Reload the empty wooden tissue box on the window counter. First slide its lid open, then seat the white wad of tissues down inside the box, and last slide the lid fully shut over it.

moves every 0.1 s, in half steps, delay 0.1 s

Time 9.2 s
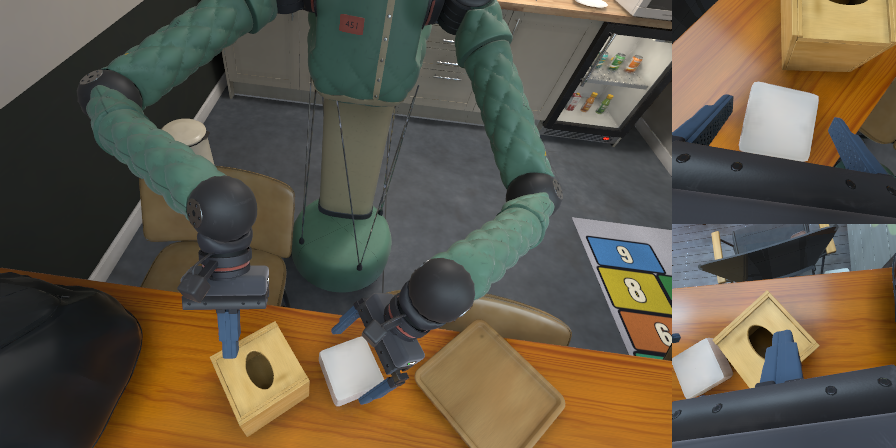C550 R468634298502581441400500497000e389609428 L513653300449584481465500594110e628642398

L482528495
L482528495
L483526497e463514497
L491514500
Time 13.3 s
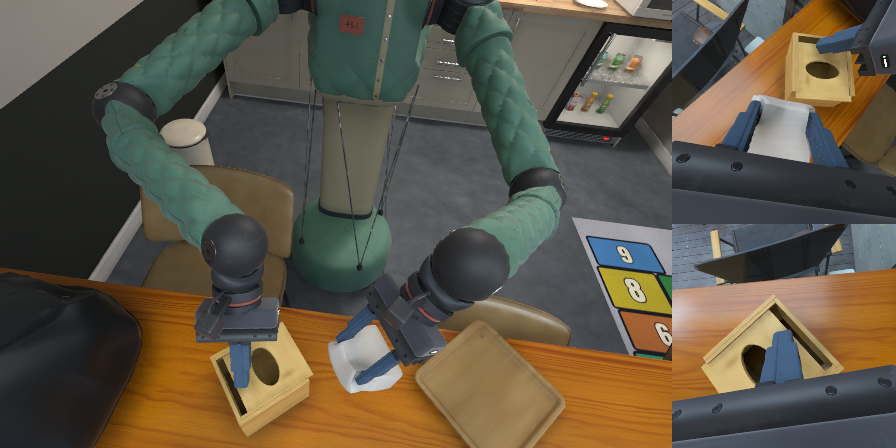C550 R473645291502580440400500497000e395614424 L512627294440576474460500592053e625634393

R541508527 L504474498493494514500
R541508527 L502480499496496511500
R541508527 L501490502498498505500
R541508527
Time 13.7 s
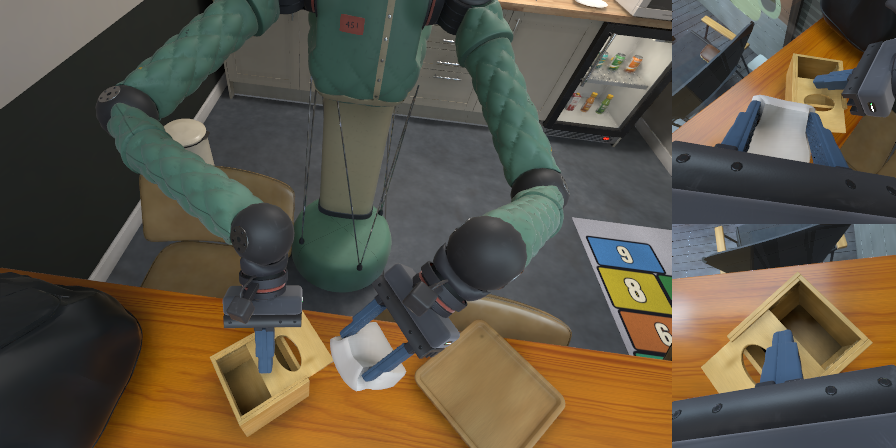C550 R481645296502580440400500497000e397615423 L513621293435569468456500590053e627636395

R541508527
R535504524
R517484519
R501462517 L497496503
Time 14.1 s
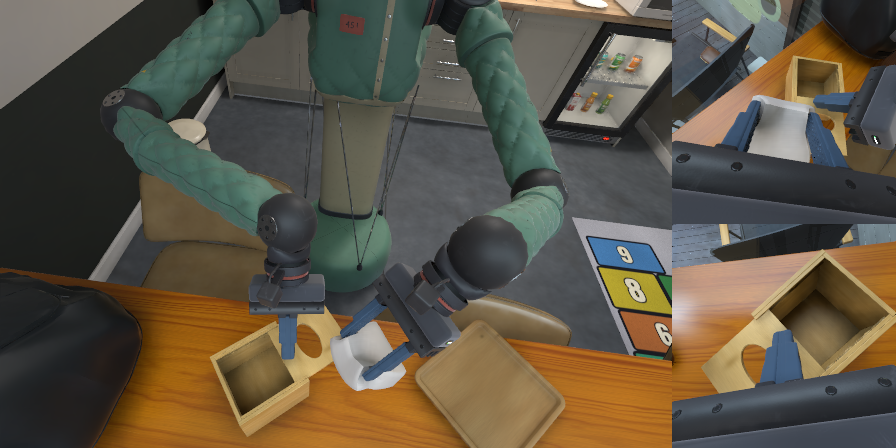C550 R489645301502580440400500497000e399617422 L513621293434568468456500590053e627636395

R480440533 L490496518499496503500
R464432556500500500540 L482494537497494503500
R452432573500500500540e447476533 L473494552494492507500
R447438581500500500540e441476540 L469494558495490509500
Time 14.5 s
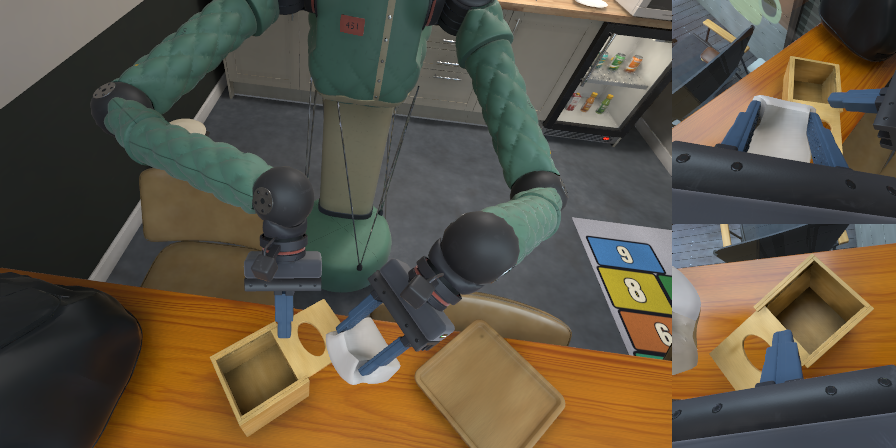C550 R486635308501581441400500497000e393613425 L511621296434567466454500589053e628638396

R445446582500500500540 L472500550496492506500
R445454582502500499540 L481498535495494504500
R445456582502500499540 L490500518
R447460581502500499535
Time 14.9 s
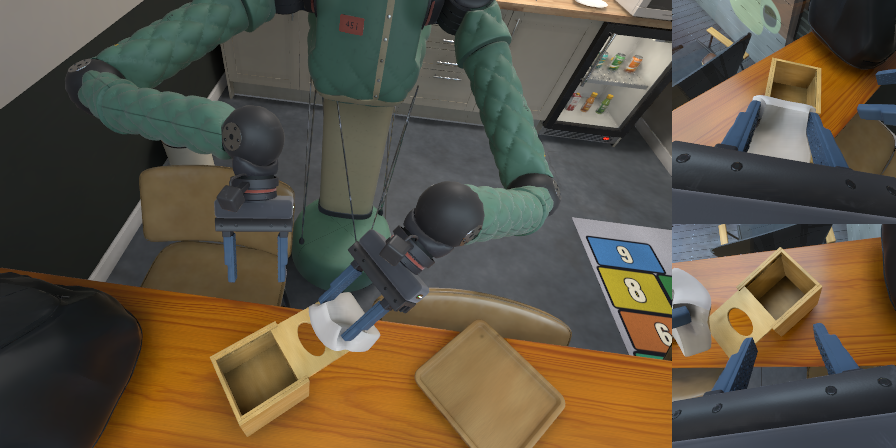C550 R474623326502580440400500497075e378607437 L505621306433562459448501586053e629644400

R455466569 L501496502501500502500
R467476552 L503496503
R483486530501500502500
R498494510
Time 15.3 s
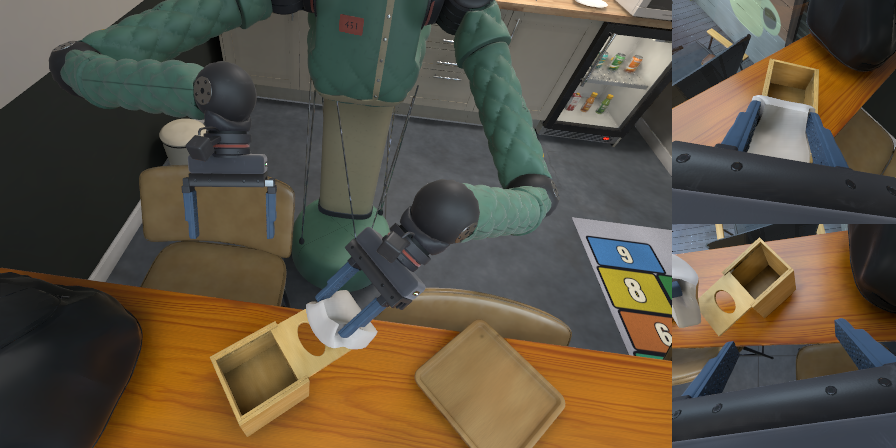C550 R464616340502580441400501497110e367604448 L505621307433562459448500585053e629645400

hold
hold
R502496504
L490494498
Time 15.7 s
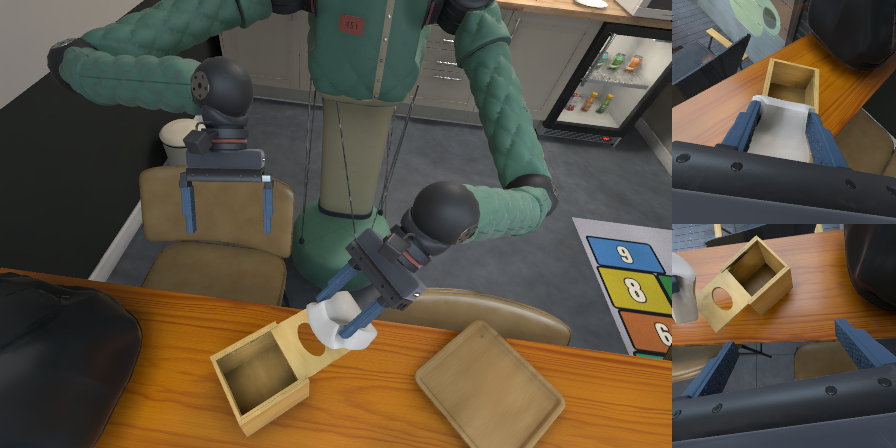C550 R464616341502581441400500497110e367604449 L505621306433562459448500585053e629645400

L466494489e452500487
L438496480499498503500
L417498472497498503500
R501498502 L409496464497498503500
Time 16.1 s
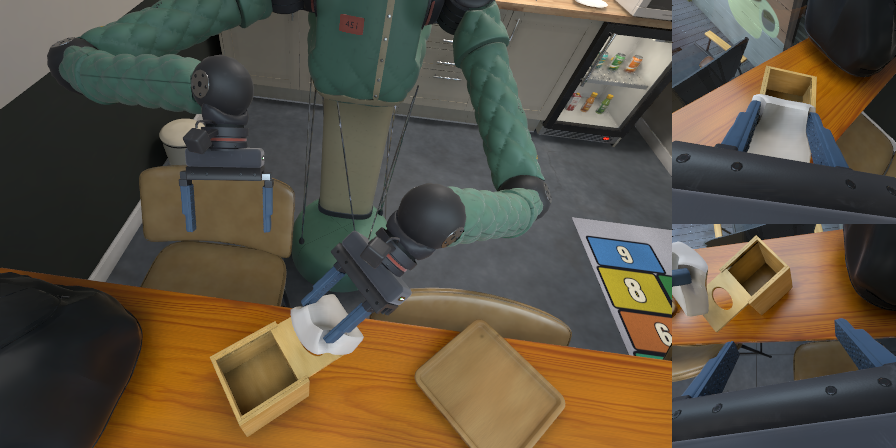C550 R463616341502581441400500497110e367604449 L497621304432561459448500585053e621645398

L412496465497498503500
R503496503 L422500469
L439512473
L459524477
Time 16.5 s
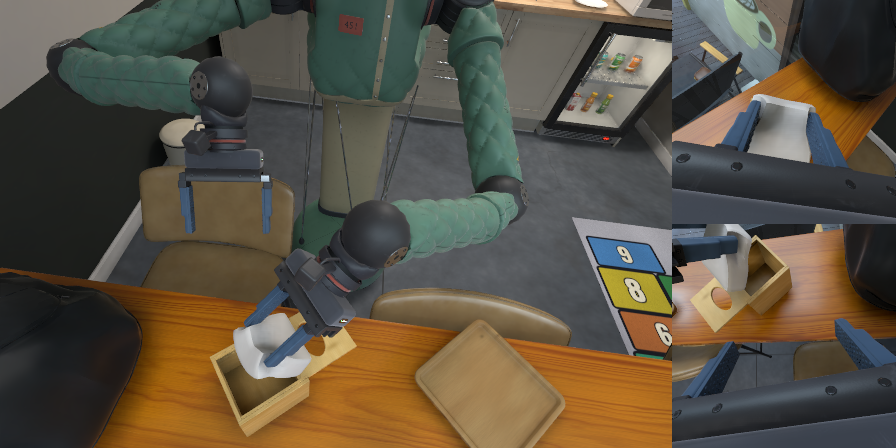C550 R463616341502581441400500497110e367604449 L478622296432559457447500585053e605641393

L481540487
R505496502 L497550499
L506552504
L512548508e492530517
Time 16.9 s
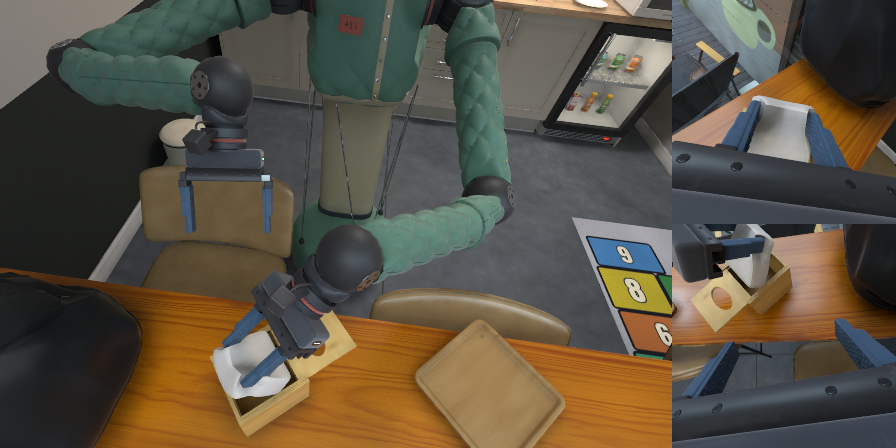C550 R463616341502581441400500497110e367604449 L472630292432559457447500585053e599643394

R501496502 L520536515e503528516
L527522521
L534518522
L537516523
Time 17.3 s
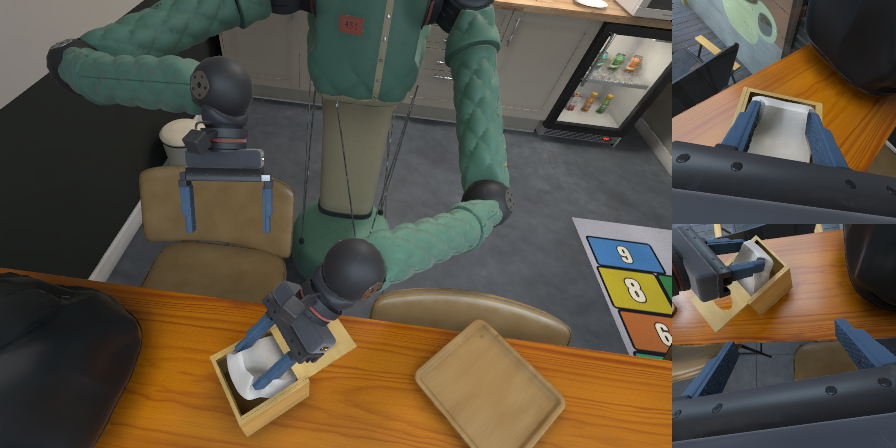C550 R463616341502581441400500497110e367604449 L475639295432559457447500585053e603649397

L534514522
L525510517500500500540
L513502509500500500540
L504500505500500500540
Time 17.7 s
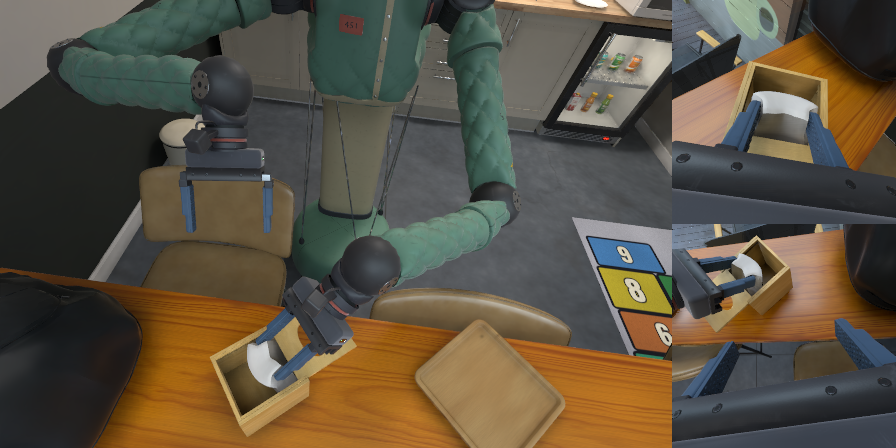C550 R463616341502581441400500497110e367604449 L482642299432559457447501585053e610653401

L502498504500500500540
L503496503500500500530
L503496501
hold
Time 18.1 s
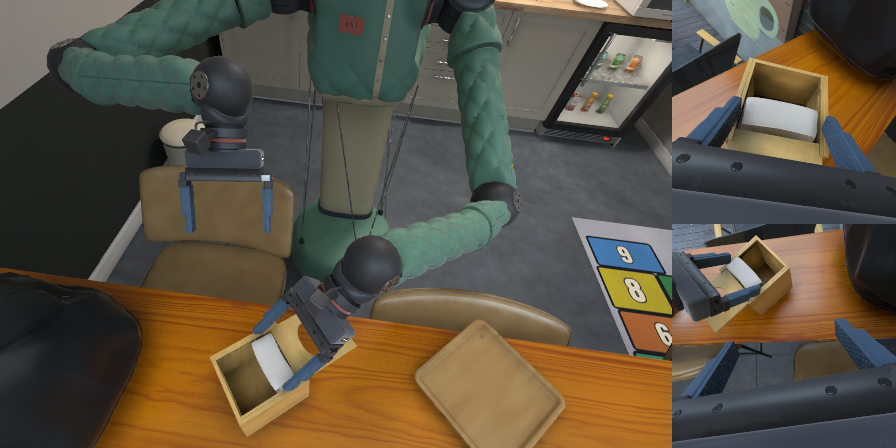C550 R463616341502581441400500497110e367604449 L482643299432559457446501584094e610653401

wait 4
L503496503
hold
L502496504
L502496504
hold
hold
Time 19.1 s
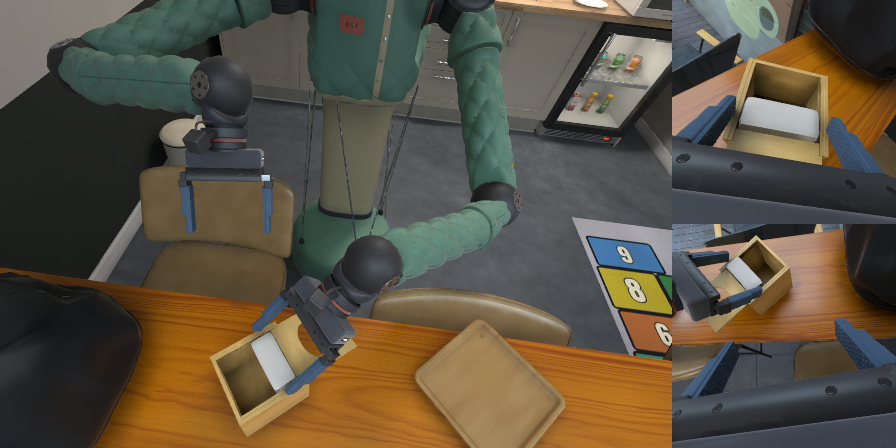C550 R463616341502581441400500497110e367604449 L482643299432559457446500584104e610653401

L504484505506500493500
L505474506511498486460
L505476506510498484460
L508492507510500484460
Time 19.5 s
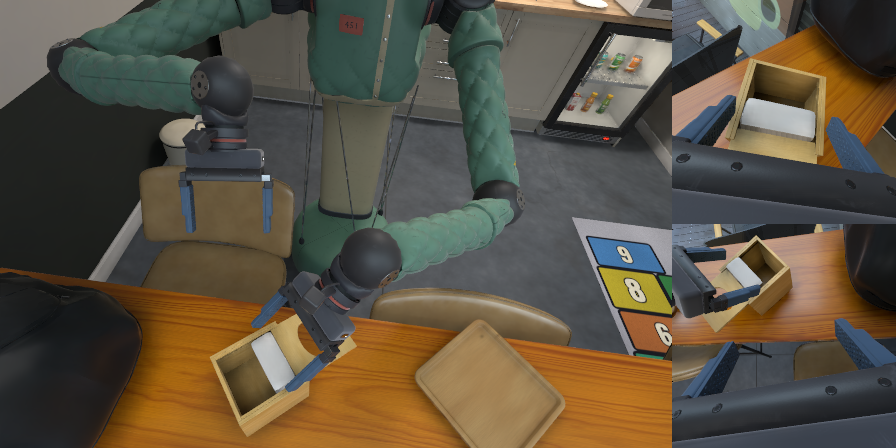C550 R463616341502581441400500497110e367604449 L483640300436565459446500584096e610650398

L510496508510500484460
L510498507510500484460
L506506504508500488460
L500510500503500492461
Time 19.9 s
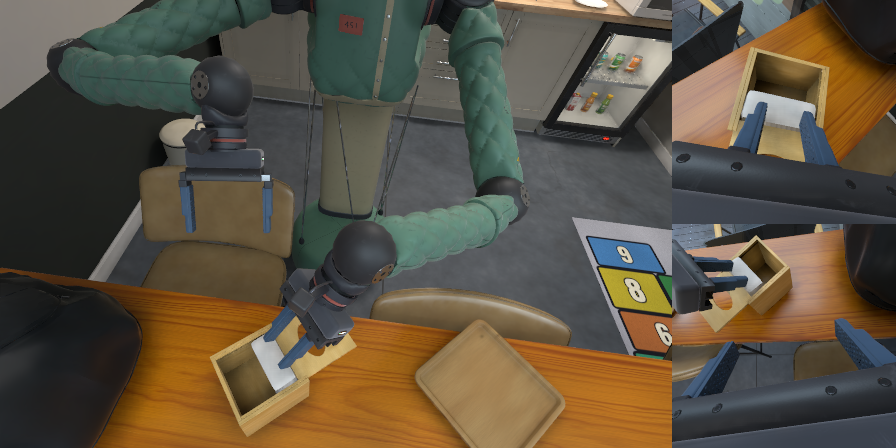C550 R463616341502581441400500497110e367604449 L484640301444575464446500584028e608644395

L488510492501500497500
L475502485
L467498480
L466496478
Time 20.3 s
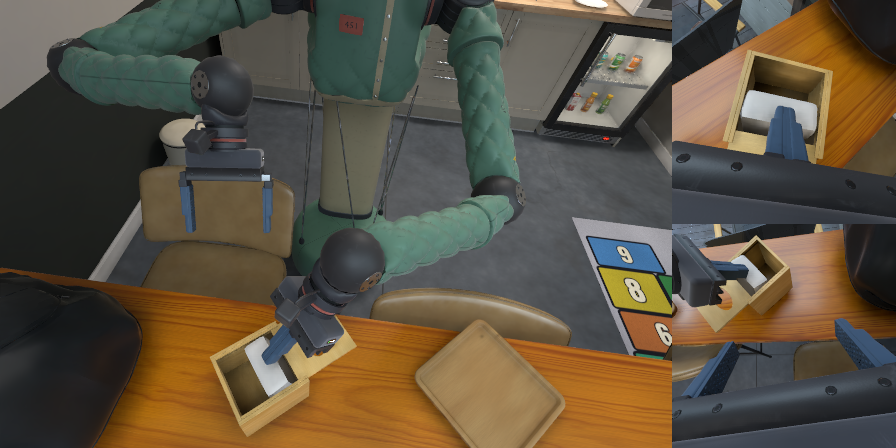C550 R463616341502581441400500497110e367604449 L480642298446577465446500584000e604642393

L469496479
L473496484
L485494491
hold
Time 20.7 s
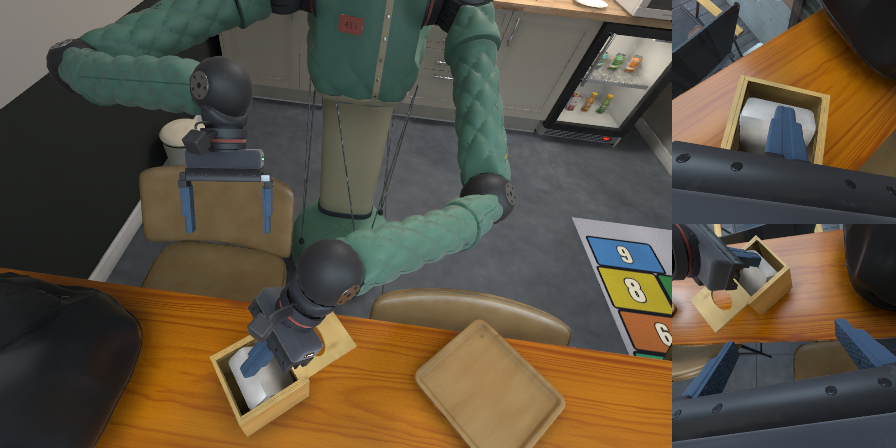C550 R463616341502581441400500497110e367604449 L473642294446577465446500584000e596638391

hold
hold
hold
hold
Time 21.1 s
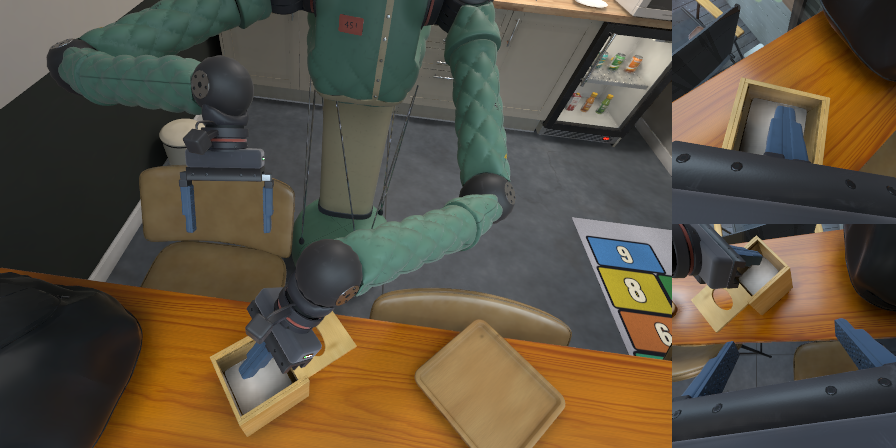C550 R463616341502581441400500497110e367604449 L473642294446577465446500584000e596638391

L519486513500498500500
L540478526502494499500e520510506
L568482539502490499500e545520512
L585492551501486497500e566526520
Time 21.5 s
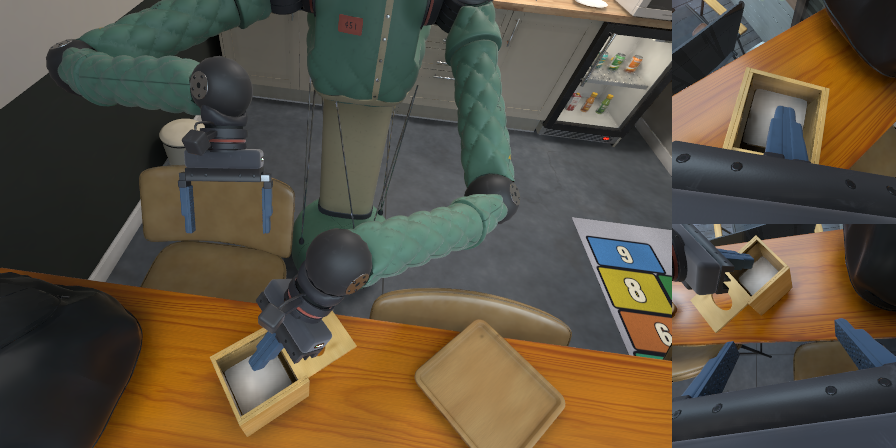C550 R463616341502581441400500497110e367604449 L479640297447577464443500582000e599639392

L594496556503486497500e573528524
L595496558504486498500
L594500556504484498500
L594500556503484497500
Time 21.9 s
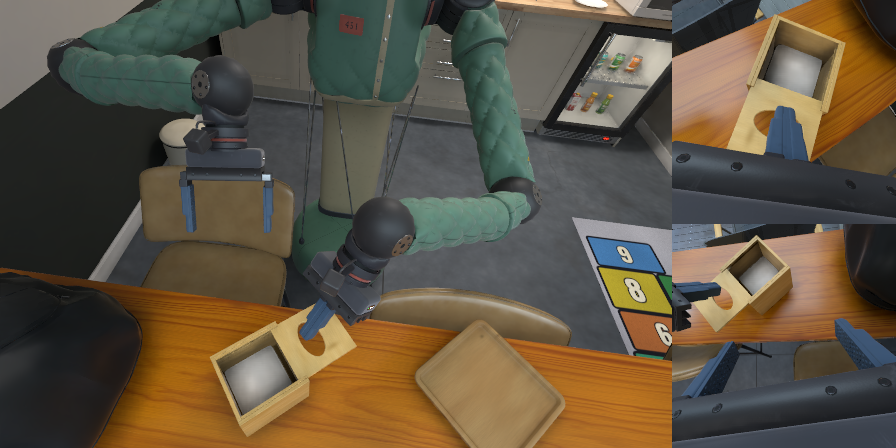C550 R463616341502581441400500497110e367604449 L498639309453578459435500576000e617645397

L588502552503486497500
L576508547503488497500
L546526529502492499500
L517542508
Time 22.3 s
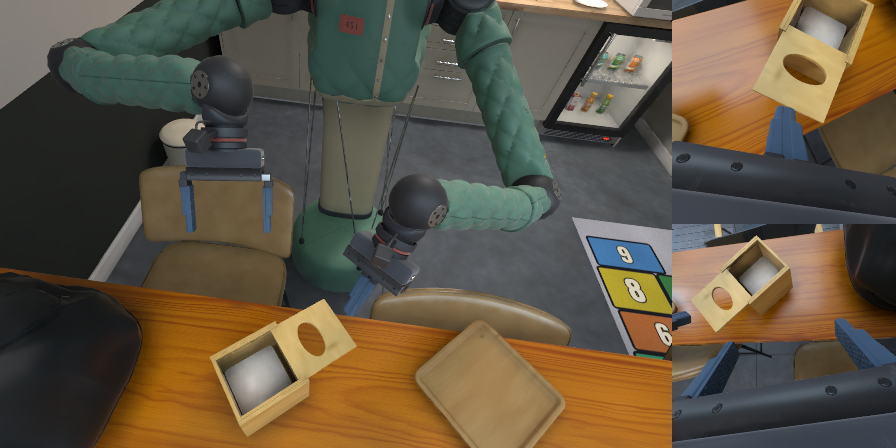C550 R463616341502581441400500497110e367604449 L515641319459580456427500569000e634649404

L487536491
L467520480
L459506477
L461500476
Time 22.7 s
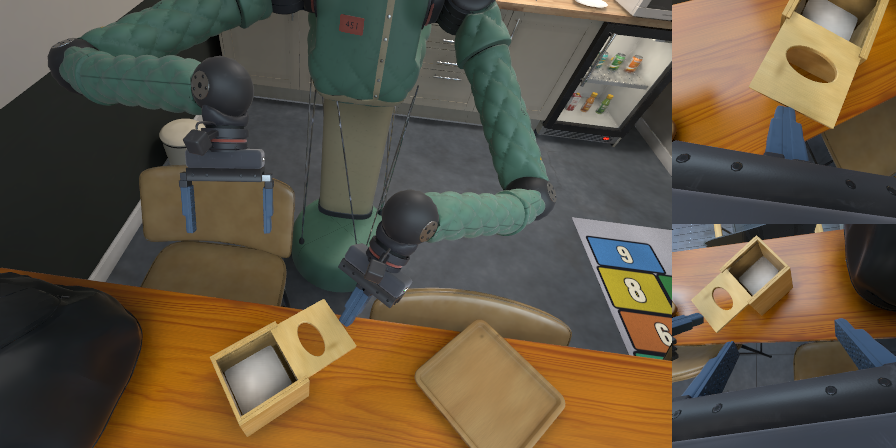C550 R464616341502581441400500497110e367604449 L513648317459580456427500568000e633652405

L461496476
L458496475e441494481
R503496503 L457496473e439494482
L460496474e443492482
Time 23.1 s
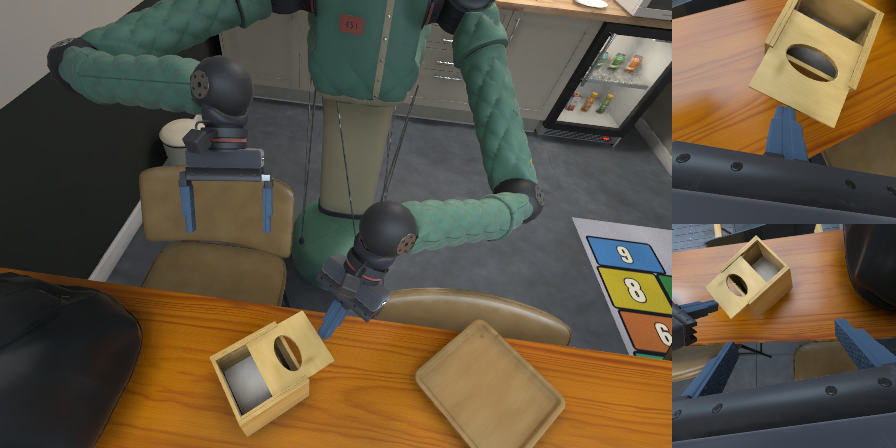C550 R463616341502581441400500497110e367604449 L502648310459580456427500568000e623650402

L467496480
L475496485
L484496490
L490496493
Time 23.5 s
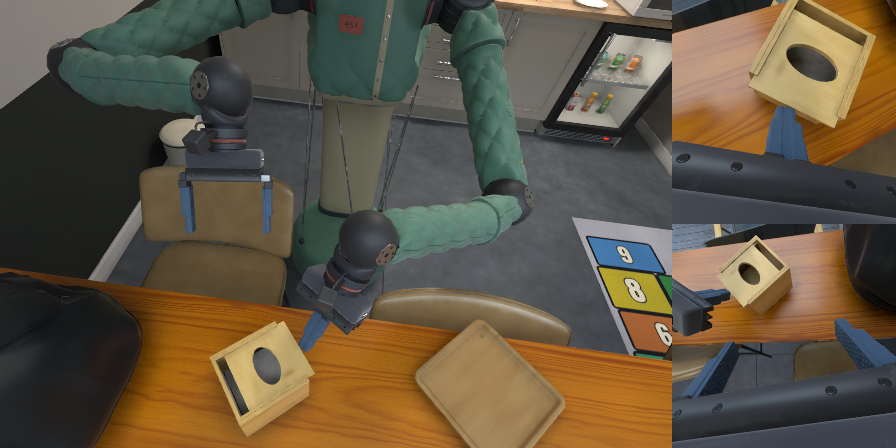C550 R463616341502581441400500497110e367604449 L495648306459580456427500568000e615649399

L493496499
L496496500
L497496499
hold
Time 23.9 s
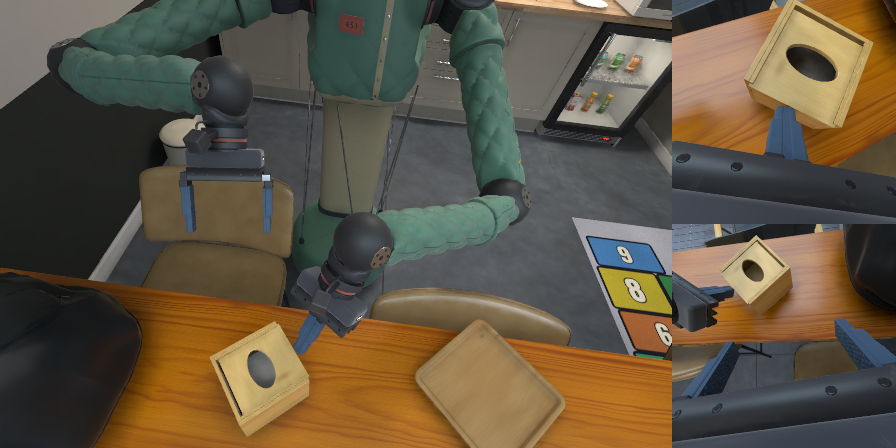C550 R463616341502581441400500497110e367604449 L493648305459580456427500568000e613648398

L500496500
hold
L501496502
L500496500
hold
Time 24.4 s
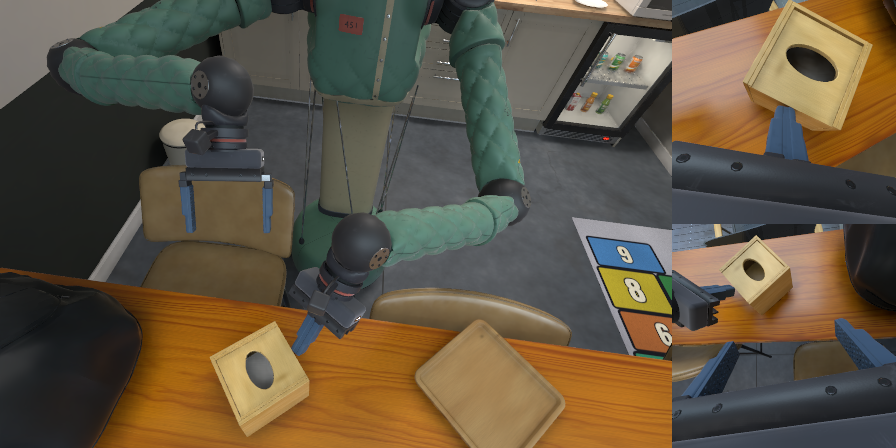C550 R463616341502581441400500497110e367604449 L492648304459580456427500568000e612648398

hold
L501498502
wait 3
L514480511
L525462521500500500540
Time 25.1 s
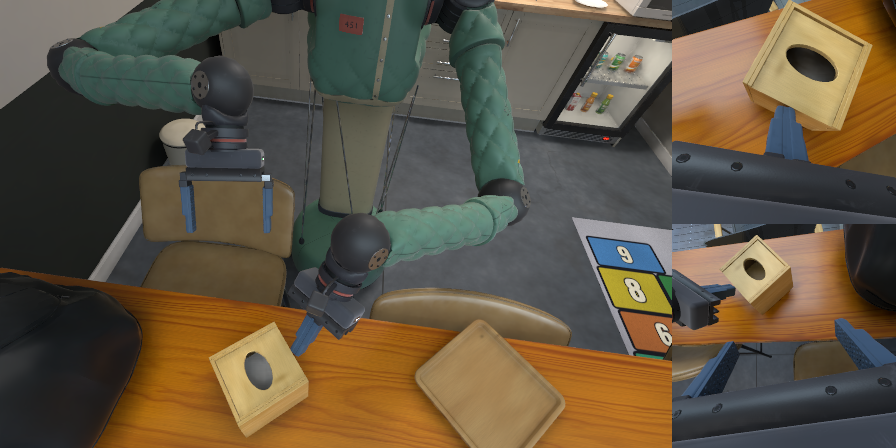C550 R463616341502581441400500497110e367604449 L492648304459580456427500568000e612648398

L533448538500500500540
L535440552500500500540
L536434560500500500540
L533430568500500500540
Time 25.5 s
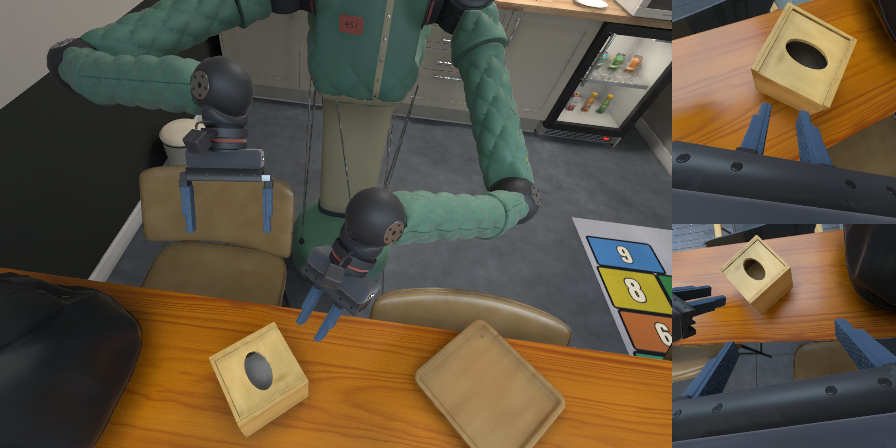C550 R463616341502581441400500497110e367604449 L498639311459580456427500568040e618646398

L532432571502500499540e522494501
L533434568502500499531
L528446557
L521460541
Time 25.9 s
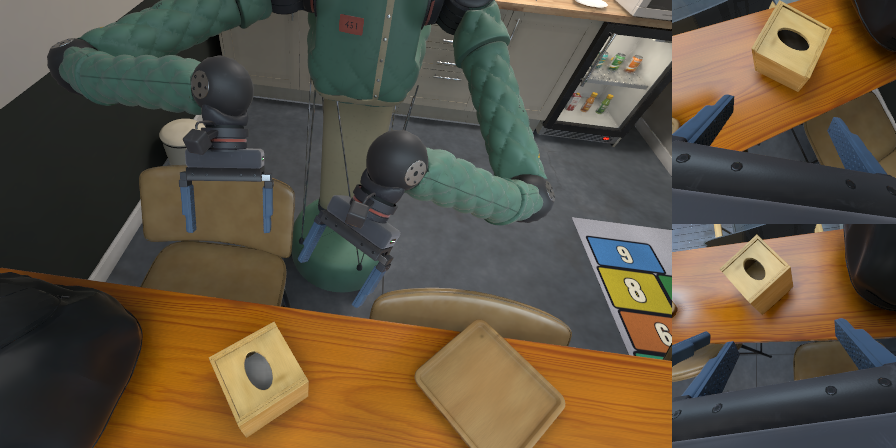C550 R463616341502581441400500497110e367604449 L505624326459580455427500568110e626644398

L511476524
L506490508
hold
L503498501
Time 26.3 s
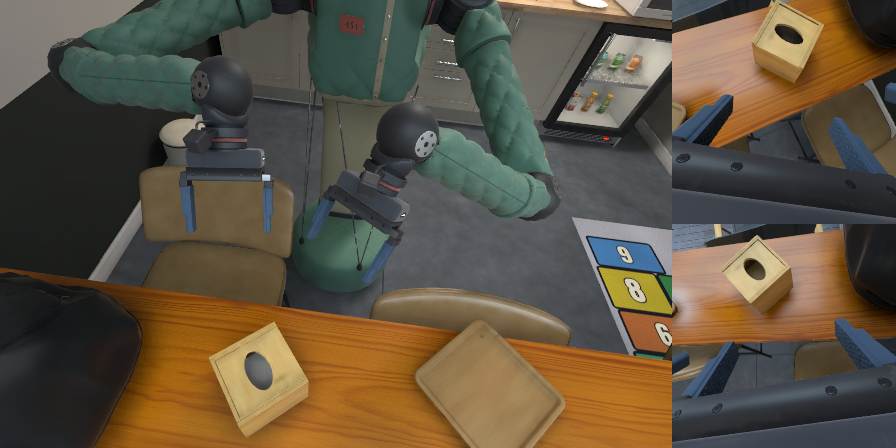C550 R463616341502581441400500497110e367604449 L508619331459580456427500568110e628642398

hold
hold
hold
hold
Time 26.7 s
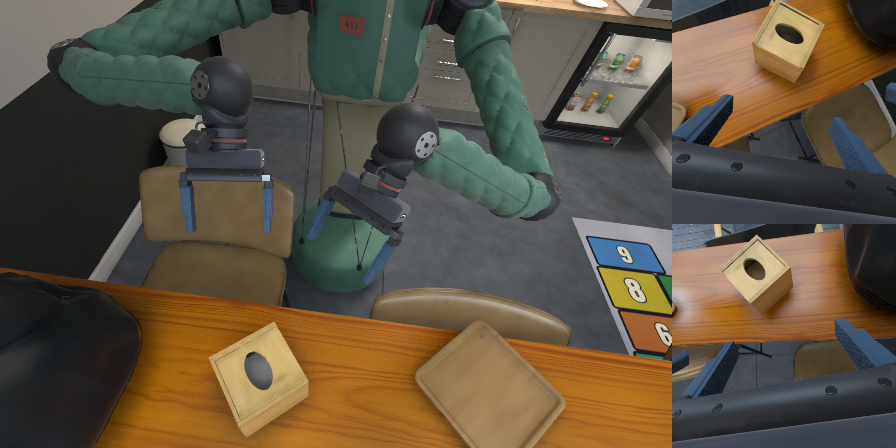C550 R463616341502581441400500497110e367604449 L508619331459580456427500568110e628642398

hold
hold
hold
hold
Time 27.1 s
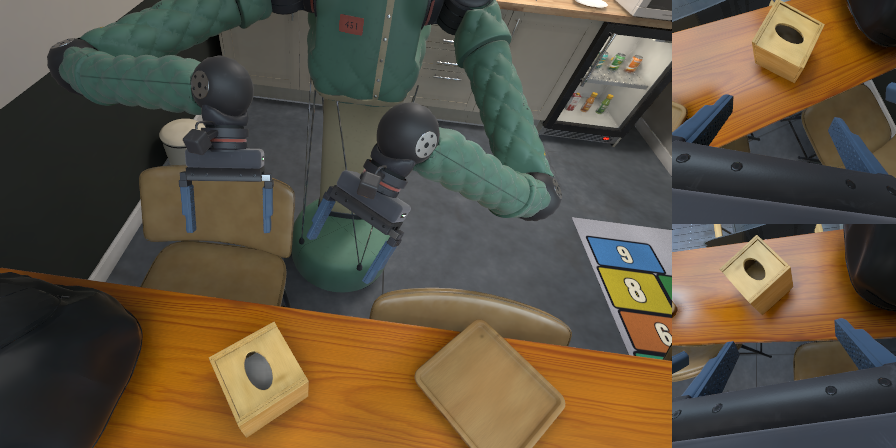C550 R463616341502581441400500497110e367604449 L508619331459580456427500568110e628642398

hold
hold
hold
hold
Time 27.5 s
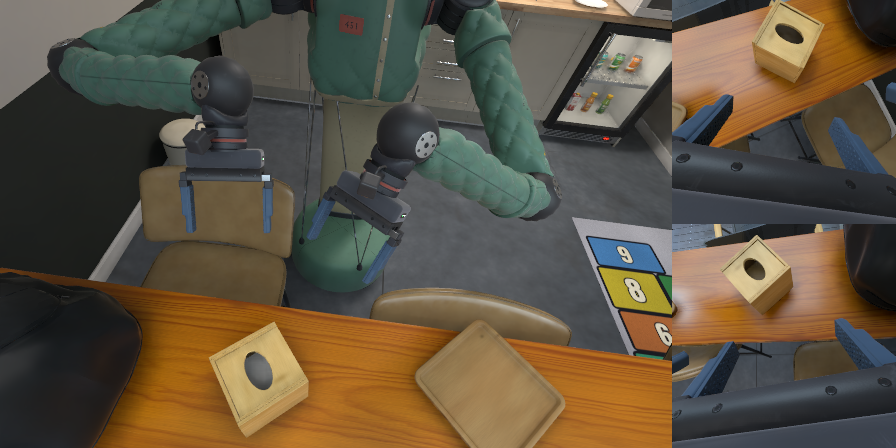C550 R463616341502581441400500497110e367604449 L508619331459580456427500568110e628642398

done
